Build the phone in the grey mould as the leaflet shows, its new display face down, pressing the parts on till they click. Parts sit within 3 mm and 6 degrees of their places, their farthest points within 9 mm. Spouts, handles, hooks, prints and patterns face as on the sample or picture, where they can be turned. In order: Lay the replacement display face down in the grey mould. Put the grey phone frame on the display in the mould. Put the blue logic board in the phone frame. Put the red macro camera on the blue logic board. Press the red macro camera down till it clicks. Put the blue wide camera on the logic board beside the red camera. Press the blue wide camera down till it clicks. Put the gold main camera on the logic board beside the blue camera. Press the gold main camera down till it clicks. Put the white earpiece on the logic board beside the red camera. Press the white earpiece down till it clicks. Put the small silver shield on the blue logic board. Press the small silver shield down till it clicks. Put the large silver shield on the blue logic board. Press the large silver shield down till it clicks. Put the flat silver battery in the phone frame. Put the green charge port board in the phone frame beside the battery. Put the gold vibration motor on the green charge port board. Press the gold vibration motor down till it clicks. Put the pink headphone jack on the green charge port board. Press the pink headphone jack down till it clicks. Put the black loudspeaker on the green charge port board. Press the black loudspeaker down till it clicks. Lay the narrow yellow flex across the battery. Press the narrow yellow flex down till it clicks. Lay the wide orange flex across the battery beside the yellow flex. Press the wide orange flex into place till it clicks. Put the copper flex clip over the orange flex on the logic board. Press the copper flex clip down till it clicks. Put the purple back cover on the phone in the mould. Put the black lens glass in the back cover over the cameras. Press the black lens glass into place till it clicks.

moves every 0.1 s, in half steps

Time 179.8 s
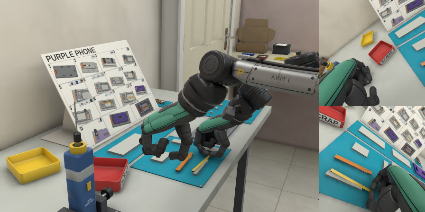C518 R536600452500600499420500560000t517536607i519553609m507543571r490540563l479539557e614549501 L505573396500600500594500465006t518468606i518438608m507456574r490460566l479461560e590524328

Rr500501498
Rl500501499
R500492500
R501484503
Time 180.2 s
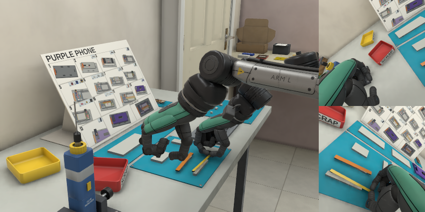C518 R536599452500600499420500560000t517536607i519553609m507543569r490541561l479540555e614549501 L505573396500600500594500465006t518468606i518438608m507456574r490460566l479461560e590524328

R505476512
R510474528
R520474557500498500500e512484562
R529478582e523482587
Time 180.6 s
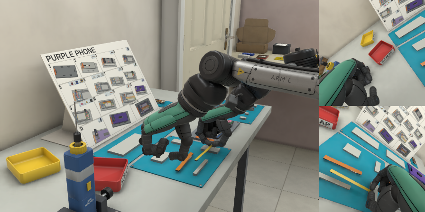C518 R539595459499600500419500559000t517536607i519553609m507543569r490541561l479540555e615547508 L505573396500600500594500465006t518468606i518438608m507456574r490460566l479461560e590524328

R535482603500498500500e538488602
R537488610e550496601
R538492612500496500500e560496598
R539494611498496499500e566494592
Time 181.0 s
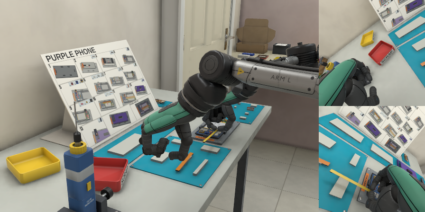C518 R546592481499600499418499558000t517536607i519553609m507543569r490541561l479540555e624545528 L505573396500600500594500465006t518468606i518438608m507456574r490460566l479461560e590524328

R539498611498496499500e570494585
R538502608e573494575
R532504598500496500500e569494561
R530504585e564492549
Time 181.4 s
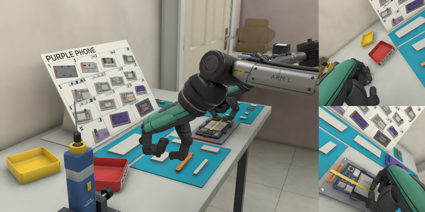C518 R554593502499600498417500556000t517536607i519553609m507543569r490541561l479540555e639544544 L505573396500600500594500465006t518468606i518438608m507456574r490460566l479461560e590524328

R525508568501498498500
R520508557501498498500
R513512540
R507510525
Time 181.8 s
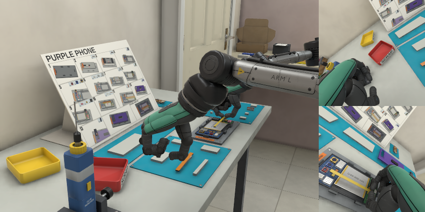C518 R557595512499600499416500555000t517536607i519553609m507543569r490541561l479540555e648543550 L505573396500600500594500465006t518468606i518438608m507456574r490460566l479461560e590524328

R503506509
R501502503
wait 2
R500502500
R498506499
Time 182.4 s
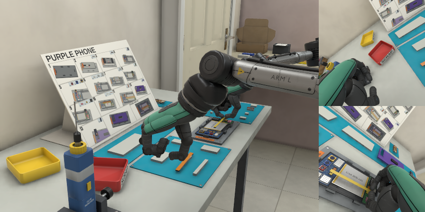C518 R557595513500600499416500555000t517536607i519553609m507543569r490541561l479540555e649544550 L505573396500600500594500465006t518468606i518438608m507456574r490460566l479461560e590524328

R498510499503500499500
R498510499
R500508500
R500506500
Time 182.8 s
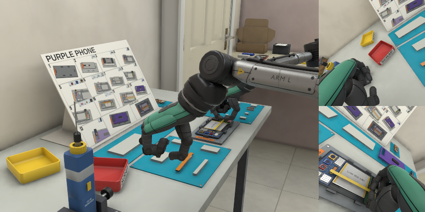C518 R557597513500600500416500555000t517536607i519553609m507543569r490541561l479540555e648544550 L505573396500600500594500465006t518468606i518438608m507456574r490460566l479461560e590524328

R502504501
hold
hold
hold
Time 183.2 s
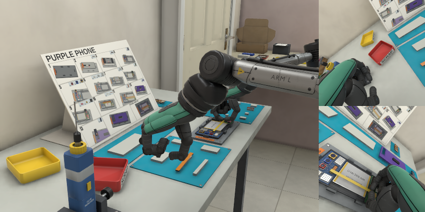C518 R557598513500600500416500555000t517536607i519553609m507543569r490541561l479540555e648545550 L505573396500600500594500465006t518468606i518438608m507456574r490460566l479461560e590524328

R499500502503502499500
hold
R498500499503500499500
hold
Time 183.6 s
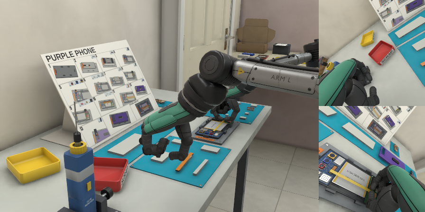C518 R557598513501600501417500555000t517536607i519553609m507543569r490541561l479540555e648545549 L505573396500600500594500465006t518468606i518438608m507456574r490460566l479461560e590524328

R500502500
Rt500502499
Rt500501500i500499500
Rt500499500i500501500
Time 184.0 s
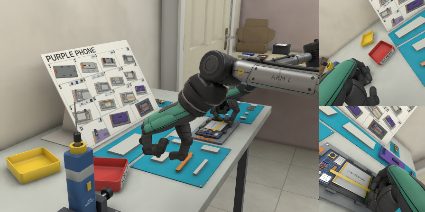C518 R557598513501600501417500555000t517536607i519552609m507543569r490541561l479540555e647545549 L505573396500600500594500465006t518468606i518438608m507456574r490460566l479461560e590524328

R500500500i500502500
Rt500497500i500503500
Rt500497500i499504501
Rt500494500i499508500m500500501r500500501l500500501
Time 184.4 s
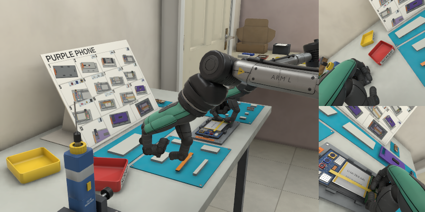C518 R557598513501600501417500555000t517534606i519555608m507543569r490541561l479540555e647545549 L505573396500600500594500465006t518468606i518438608m507456574r490460566l479461560e590524328

Rt500495501i498509500m500500502r500500502l500500502
Rt500495500i499509500m500499503r500499503
Ri499507500m500499503r500499503l500500502
Rm500500502r500500502
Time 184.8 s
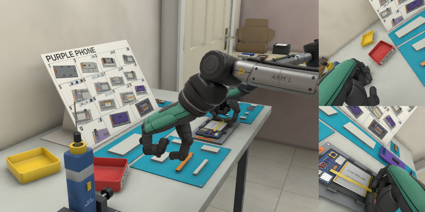C518 R557598513501600501416500555006t517530606i518561606m507542572r490540564l478540558e647545549 L505573396500600500594500465006t518468606i518438608m507456574r490460566l479461560e590524328

Rt501498501m500501502r500500502
R497498501i499505502l500499501
R497496501
R497492501m499500501
R496490501i499504502l501499501
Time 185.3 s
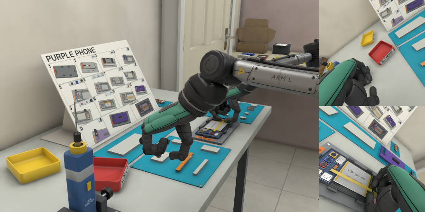C518 R558598513501600501416500555008t518530606i518561607m507543573r490540566l478540559e647545549 L505573396500600500594500465006t518468606i518438608m507456574r490460566l479461560e590524328

R493488496t500501501i500501502m500500501
R490492484t500505500i501495500
R487492473499500502500
R482494463t500505499i501494499
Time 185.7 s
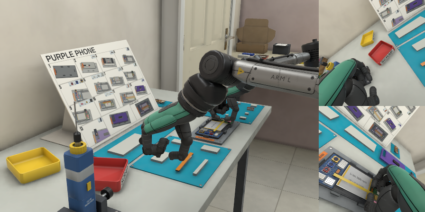C518 R555596510501600501417500555004t518532607i518560608m506543574r490540566l479539560e645545548 L505573396500600500594500465006t518468606i518438608m507456574r490460566l479461560e590524328

R480498458499498502500i500494500e469500480
R482502463i500495500
R487504473499498502500t499501500i500495500
R492504485t500502500i501495499
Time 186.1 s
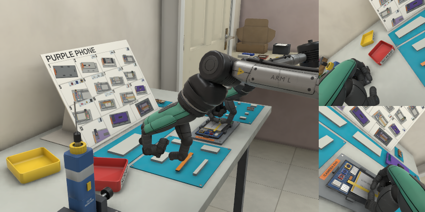C518 R552596503500600501416499554000t518535606i519555608m507543574r490540566l479539560e640545544 L505574396500600500594500465006t518468606i518438608m507456574r490460566l479461560e590524328

R496504492t500503500
Rt500504500
R501500498t500504500
Rt500504500
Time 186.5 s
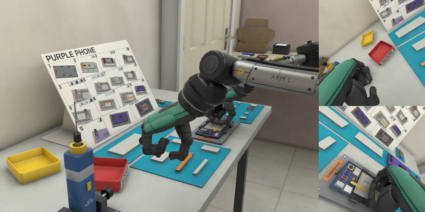C518 R551597502499600501416499554000t518539607i519551608m507543574r490540566l479539560e639546543 L505573396500600500594500465006t518468606i518438608m507456574r490460566l479461560e590524328

Rt500505500
Rt500502499i500497499m500500499r500500499l500500499
R502500501498500499500t500502498m500500497r500500497l500500498
R502504501l500500497
R502506501m500500497r500500497
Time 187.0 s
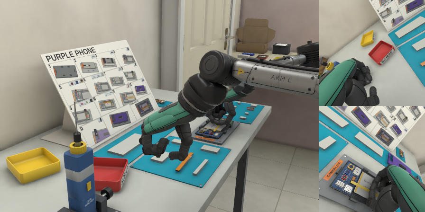C518 R552597502500600500416500554000t517540607i519551608m507543572r490540563l479539557e639546543 L505573396500600500594500465006t518468606i518438608m507456574r490460566l479461560e590524328

R501508498m500500497r500501498l500501498
R501508498r500501498
R501514498m500500498l500501499
R500518500t501504498i501496498
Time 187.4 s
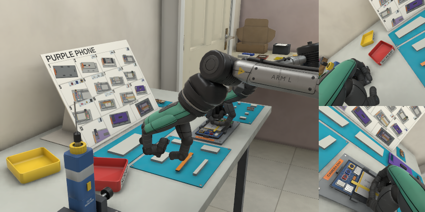C518 R551598502499600500416499554000t517540606i519550607m507543569r490541561l479540556e639546543 L505573396500600500594500465006t518468606i518438608m507456574r490460566l479461560e590524328

R501524498t502509496i502493496m500500499r499501499l500500499
R503524499t502512494i502490494m500500497r500501498l500501498
R503524499r500500497
R501518498499500497500m500500497r500501497l501501498
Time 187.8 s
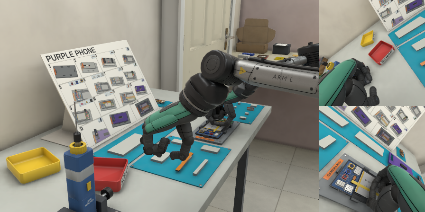C518 R551599502498600500416499554000t517540605i520551606m507544566r490541559l478541554e640547543 L505573396500600500594501465006t518468606i518438608m507456574r490460566l479461560e590524328

R503506499m500500497l500501498
R501494498t502510496i502492496m500500499r500500499l500500499
R501482498t501503498i500499498m500500503r500499502l500500502
R501474498t501495500i499507500m499500505r500497504l501498505
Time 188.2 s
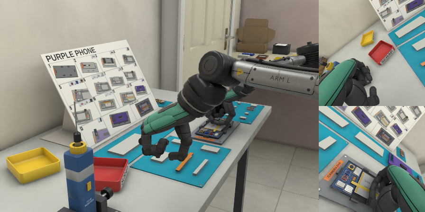C518 R551597502500600499416500554000t517541605i519551606m507543566r490541559l478541554e639547543 L505574396500600500594500465006t518468606i518438608m507456574r490460566l479461560e590524328

R502472501t501492501i499510501r500499507l500499503e497482503
R502482501t500493502m500498504l500499502
Ri499505501m500499504l500500502
Rt500498500r500500502
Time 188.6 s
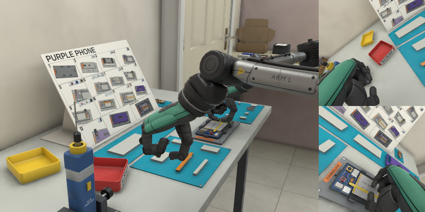C518 R552594502499600499416500554003t518533607i518561608m506542572r490540565l478540557e639544544 L505573396500600500594500465006t518468606i518438608m507456574r490460566l479461560e590524328

hold
Rm500501502l500500501
R500498500
R503492503500494500500
R506486508500488500500
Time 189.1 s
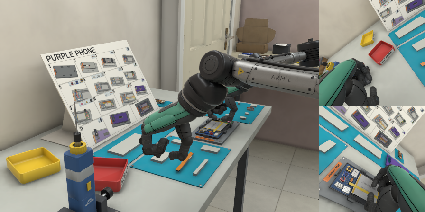C518 R552593502500600499415500553005t518533606i518562608m506543574r490540566l478540559e639544544 L505573396500600500594500465006t518468606i518438608m507456574r490460566l479461560e590524328

R512480521500476500500l501499501
R521478534500466500500
R529478547500460500500
R537480556500460500500
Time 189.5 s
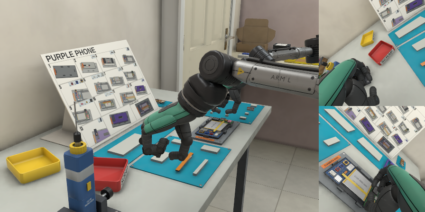C518 R556589509500600500405500531005t518532606i518561608m506543574r490540566l479539560e648541551 L505573396500600500594500465006t518468606i518438608m507456574r490460566l479461560e590524328

R540480561500460500500
R541482563500460500500
R539484564500460500500e577474528
R541486565500460500500 L502500501
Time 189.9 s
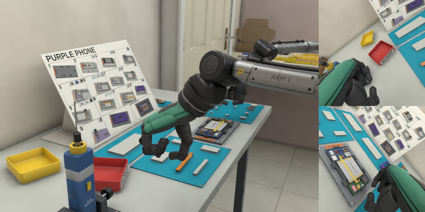C518 R564585522499600500400499504005t518532606i518562608m506543574r490540566l479539560e664537558 L505573396500600500594500465006t518468606i518438608m507456574r490460566l479461560e590524328

R541488565498460499500 L504504514
R541490565498460499500 L508510530
R541490565500460500500 L513522554
R541490565500458500500 L517534572
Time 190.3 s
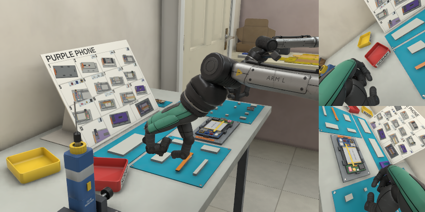C518 R572584534499600500402499480005t518532606i518561608m506543574r490540566l479539560e677534560 L506575401500600500594500465006t518468606i518438608m507456574r490460566l479461560e587524330

R541492563501458498500 L521544588
R541492563501458498500 L522548593
R541492563500458500500 L521554588e448504545
R541494563500460500500 L519554579499500502500e452504546
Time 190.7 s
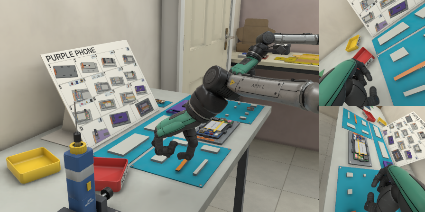C518 R581582548500600500413500450005t518532606i518561608m506543574r490540566l479539560e684533560 L511587421500600500594500465006t518468606i518438608m507456574r490460566l479461560e578526337

R539496562500460500500 L515550565e460504542
R538498560500458500500 L514548550
R532498552500458500500 L508536530500500500500
R528500544501460498500 L506526514
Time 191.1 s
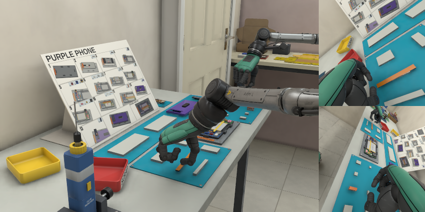C518 R587581559499600500428500430005t518532606i518561608m506543574r490540566l479539560e684533560 L513595430499600500594501465006t518468606i518438608m507456574r490460566l479461560e571527345

R524500537501460498500 L503514505
R518504529500460500500
R512506521500470500500
R507506511500480500500
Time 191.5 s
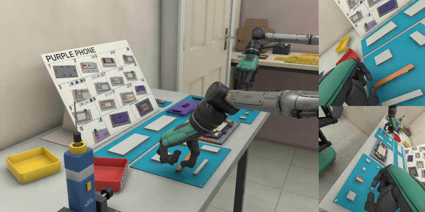C518 R591582565500600500449500414005t518532606i518561608m506543574r490540566l479539560e679534560 L513597431499600500594501465006t518468606i518438608m507456574r490460566l479461560e570528346

R505504506
hold
R502500501503500499500
hold
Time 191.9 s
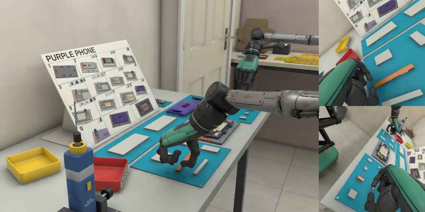C518 R592583565500600501452500412005t518532606i518561608m506543574r490540566l479539560e678535560 L513597430499600500594501465006t518468606i518438608m507456574r490460566l479461560e570528346

hold
L498506499
L497512501
L499514502
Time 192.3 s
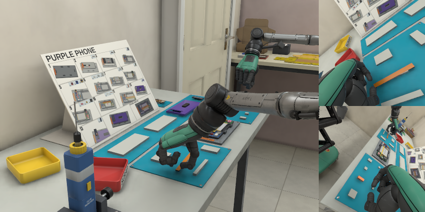C518 R592583565500600501452501412005t518532606i518561608m506543574r490540566l479539560e678535560 L513598431499600500594501465006t518468606i518438608m507456574r490460566l479461560e570528346

L500512500
L500510500502500501500
L500508500
hold
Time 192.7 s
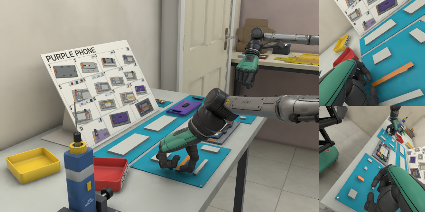C518 R592583565500600501452501412005t518532606i518562608m506543574r490540566l479539560e678535560 L513600431499600500594501465006t518468606i518438608m507456574r490460566l479461560e570529346

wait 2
Lt500495500i501505500
hold
Li501505500
Li500505500
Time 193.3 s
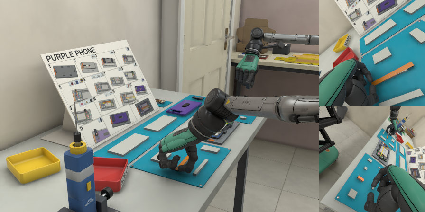C518 R592583565500600501452501412005t518532606i518562608m506543574r490540566l479539560e678535560 L513600431499600500594501465000t518464607i519442608m507456574r490460566l479461560e570529346

Li500505500
Lt500502499i500502499
Lt500500498i500501498m500500498r500500498l500499498
Lt500497498i500503498m500500497r500500497l501500497
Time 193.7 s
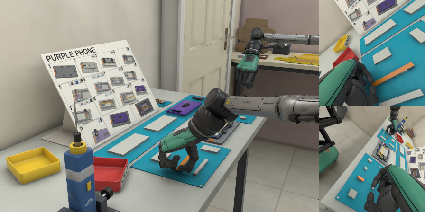C518 R592583565500600501452501412005t518532606i518561608m506543574r490540566l479539560e678535560 L513600431499600500594501465000t518465606i519444608m507456574r490460566l478461559e570529346

Lm500500497r500500497
Lm500500497r500500497l500499498
Lt500498499m500500497r500499498
Ll500499499
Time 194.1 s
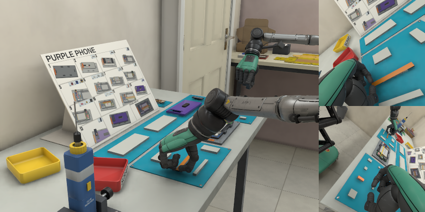C518 R592583565500600501452501412005t518532606i518562608m506543574r490540566l479539560e678535560 L513600431499600500594501465000t517465606i519444608m507456569r490460562l478460556e570529346

Lr500499499
hold
L500492500
L502484501
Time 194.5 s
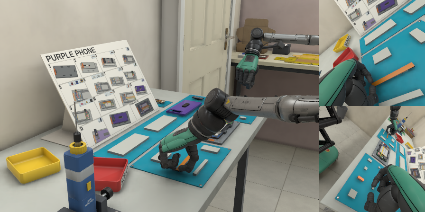C518 R592583565500600501452501412005t518532606i518562608m506543574r490540566l479539560e678535560 L513600431499600500594501465000t517465606i519445608m507456568r490459561l479460556e570529346

L506478508
L511476520
L522478544
L533480569
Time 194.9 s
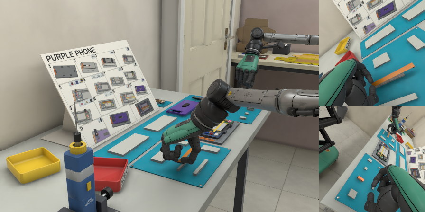C518 R592583565500600501452501412005t518532606i518562608m506543574r490540566l479539560e678535560 L515595435499600501594501465000t517465606i519445608m507456568r490459561l479460556e569528348

L542484586500502500500e464498556
Re499492502 L544486593e461496565
L546490596500504500500e462500574
R500498500 L548494596e466504577
